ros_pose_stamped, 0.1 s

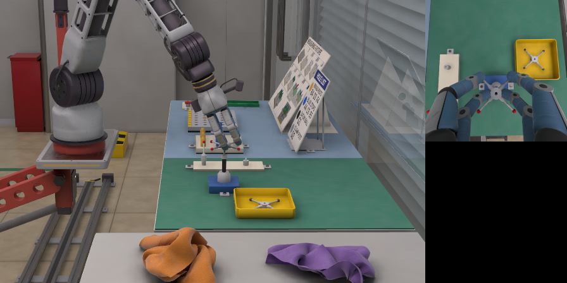R 735 -369 1014, 41 -1 -91, 0 -100 1, 37, tips 19 -27 146, 18 27 147, -18 16 148, -18 -17 148. Camera 639 -2116 1534, 3 96 -29, 100 -3 1
pose: {position: {x: 0.7346, y: -0.3694, z: 1.0140}, orientation: {x: 0.978, y: 0.003, z: 0.209, w: 0.003}}
gripper: {position: 0.0374}
thumb: {thumb_x: 0.0187, thumb_y: -0.0267, thumb_z: 0.1464}
index: {index_x: 0.0184, index_y: 0.0267, index_z: 0.1466}
middle: {middle_x: -0.0184, middle_y: 0.0163, middle_z: 0.1479}
ring: {ring_x: -0.0184, ring_y: -0.0170, ring_z: 0.1483}

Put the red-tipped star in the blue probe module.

pose: {position: {x: 0.7334, y: -0.3693, z: 1.0109}, orientation: {x: 0.978, y: 0.007, z: 0.209, w: 0.002}}
thumb: {thumb_x: 0.0187, thumb_y: -0.0270, thumb_z: 0.1464}
index: {index_x: 0.0184, index_y: 0.0270, index_z: 0.1466}
middle: {middle_x: -0.0184, middle_y: 0.0049, middle_z: 0.1442}
ring: {ring_x: -0.0184, ring_y: -0.0053, ring_z: 0.1446}
